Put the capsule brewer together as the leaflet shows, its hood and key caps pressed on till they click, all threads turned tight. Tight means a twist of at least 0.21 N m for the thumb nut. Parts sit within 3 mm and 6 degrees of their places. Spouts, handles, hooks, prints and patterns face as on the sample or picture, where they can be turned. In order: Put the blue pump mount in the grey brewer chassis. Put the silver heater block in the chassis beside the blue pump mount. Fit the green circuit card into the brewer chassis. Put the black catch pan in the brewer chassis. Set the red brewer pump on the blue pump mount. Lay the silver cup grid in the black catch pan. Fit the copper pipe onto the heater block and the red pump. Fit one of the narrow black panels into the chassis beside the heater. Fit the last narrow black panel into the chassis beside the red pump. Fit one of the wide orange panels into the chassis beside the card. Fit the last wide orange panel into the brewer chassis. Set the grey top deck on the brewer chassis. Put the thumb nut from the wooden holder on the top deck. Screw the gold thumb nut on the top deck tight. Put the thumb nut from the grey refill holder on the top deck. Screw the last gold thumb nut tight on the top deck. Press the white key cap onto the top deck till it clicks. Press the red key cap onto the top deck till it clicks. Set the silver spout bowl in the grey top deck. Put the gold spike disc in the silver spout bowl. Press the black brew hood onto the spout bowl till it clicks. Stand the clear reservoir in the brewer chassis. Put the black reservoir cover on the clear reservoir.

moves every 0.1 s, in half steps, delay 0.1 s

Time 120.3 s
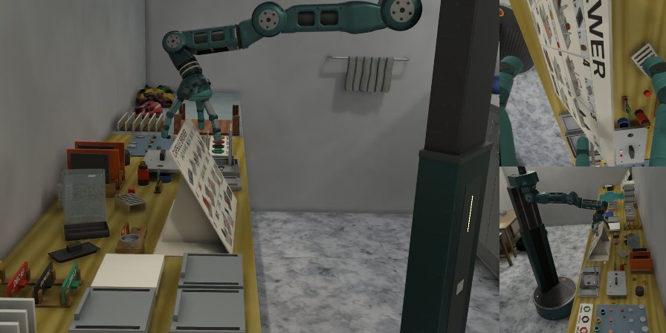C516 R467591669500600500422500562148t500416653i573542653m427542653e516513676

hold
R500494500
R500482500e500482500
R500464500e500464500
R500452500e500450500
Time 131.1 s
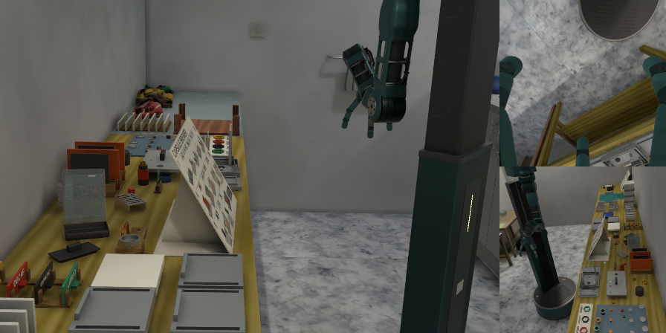C516 R602599740500600500409500459148t500416653i573542653m427542653e600570675

B533500501
B542500501
B549500501
B555500501
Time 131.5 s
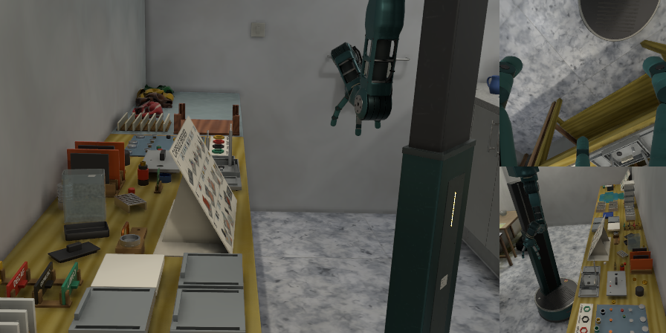C516 R591599749500600500409500459148t500416653i573542653m427542653e589570683

B560500501
B565500501
B568500501
B569500501
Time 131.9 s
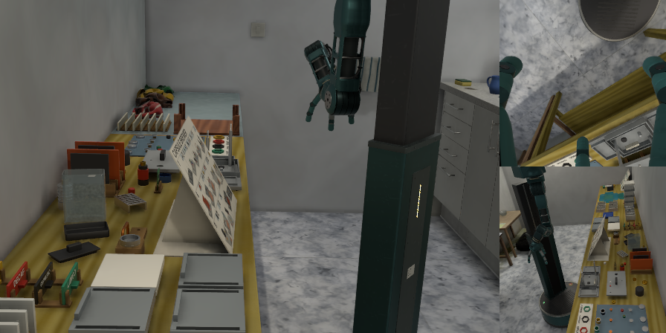C516 R571599764500600500409500458148t500416653i573542653m427542653e569570699

B569500501
B568500501
B565500501
B561500501
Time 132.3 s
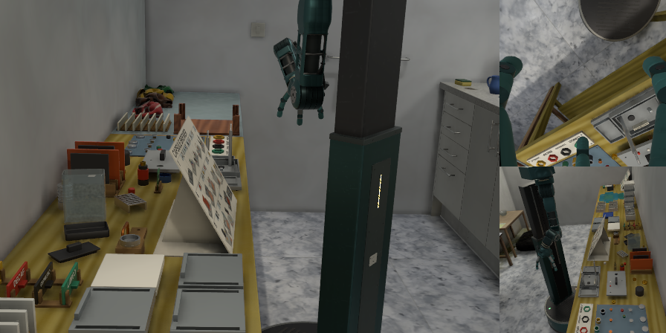C516 R547600783500600500409500458148t500416653i573542653m427542653e546570718

B556500501
B550500501
B541500501
B533500501
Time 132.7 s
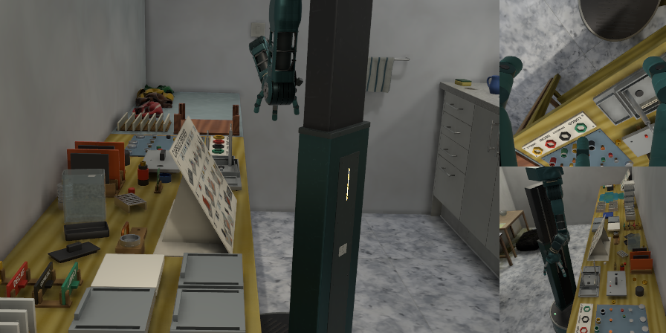C516 R527600799500600500409500458148t500416653i573542653m427542653e526570733

B524500500
B515500500
hold
B501500505
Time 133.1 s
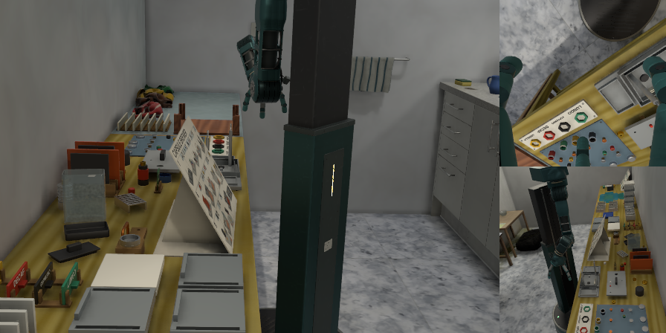C516 R518600805500600500409500458148t500416653i573542653m427542653e518570740

B501500513
B503500523
B504500531
B505500539
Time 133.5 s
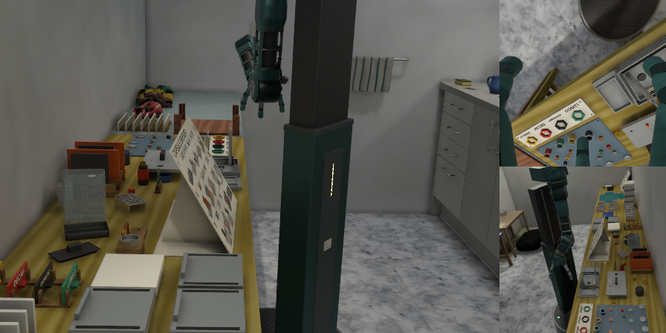C516 R516599805500600500411500455148t500416653i573542653m427542653e516570740

R496500501 B506500547
B507500555
B507501561
R500500498 B508501566
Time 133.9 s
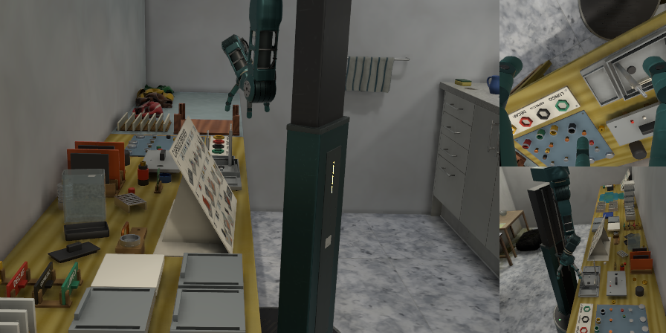C516 R502599803500600500418500443148t500416653i573542653m427542653e512570738

B509501571
B510501575
B510501579
B510501581
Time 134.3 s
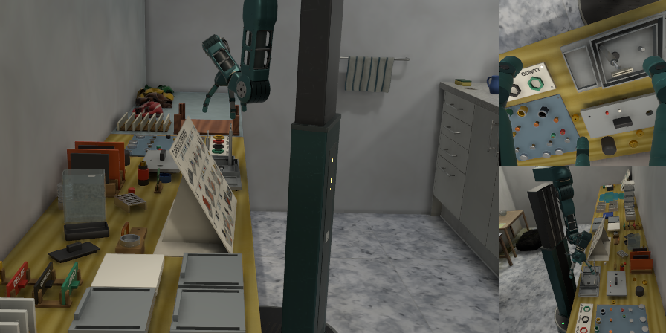C516 R483599796500600500432500427148t500416653i573542653m427542653e506570735

B510501583
B510501583
B510501583
B510501581
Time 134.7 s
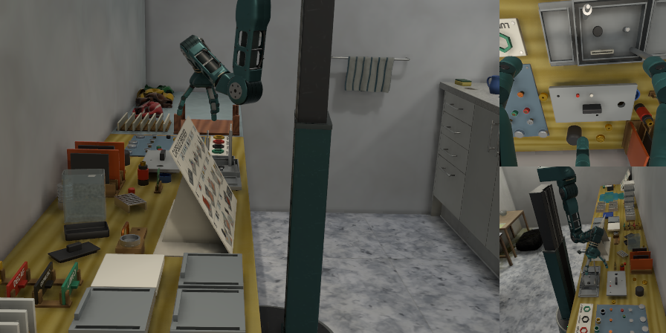C516 R463599784500600500452500412148t500416653i573542653m427542653e500570730

B510501578
B510501575
B509501570
B508501565
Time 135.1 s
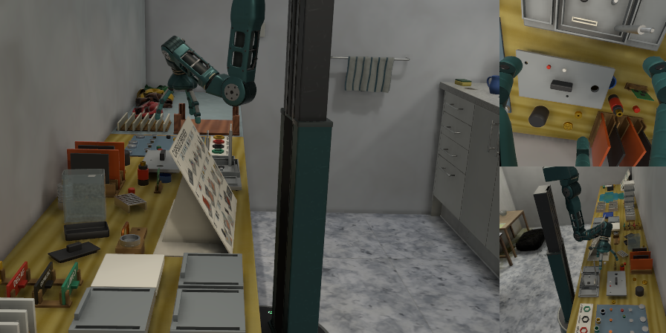C516 R446599767500600500474500404148t500416653i573542653m427542653e496570724

B507501559
B506501553
B506501546
B505501539
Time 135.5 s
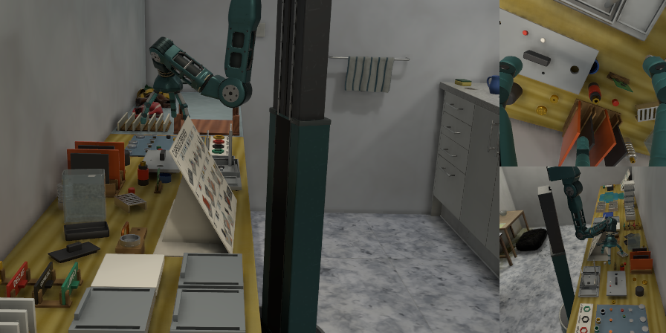C516 R437599752500600500492500400148t500416653i573542653m427542653e494570719

B504500530
B502500521
R501500501 B501500513
R501500504
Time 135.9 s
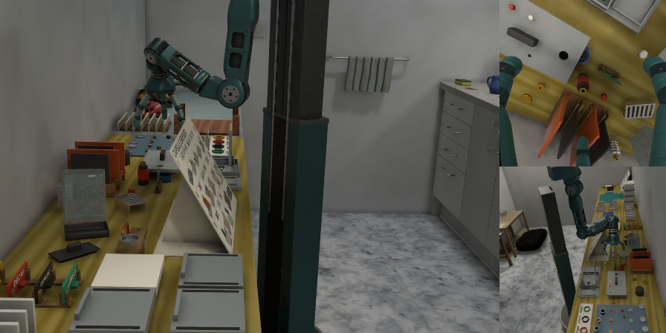C516 R433599744500600500501500400148t500416653i573542653m427542653e493570716

hold
hold
hold
hold
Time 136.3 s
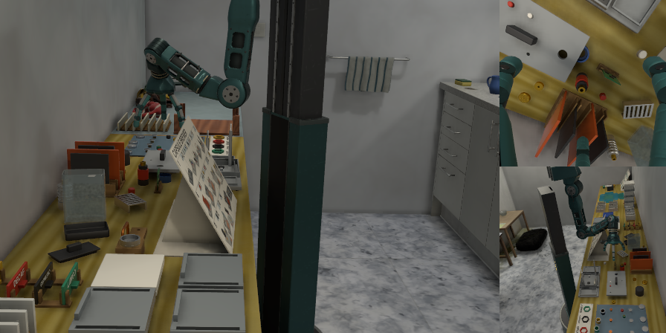C516 R433599744500600500502500400148t500416653i573542653m427542653e493570716

E491502
E470508
E441515
E409524
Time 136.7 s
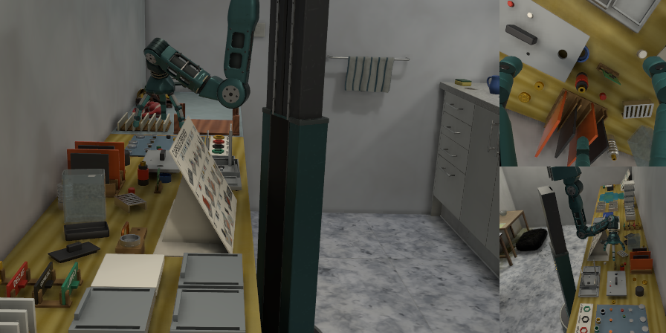C516 R433599743500600500502500400148t500416653i573542653m427542653e493570716

E381531
E359537
E346540
E341541
